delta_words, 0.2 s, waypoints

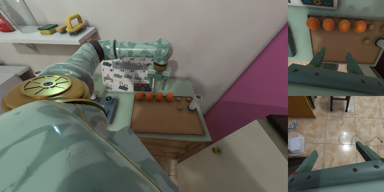R 95 876 -594, -4 81 -59, -97 -16 -16, 110. L 76 397 422, -1 100 -2, 98 1 -21, 59. Base. Head 50 49. Camera 1392, 0 75 66, 100 0 0

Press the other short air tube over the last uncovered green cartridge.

R right 0 L right 57 down 4 near 4 tipaway 1 cw 3 B500500500
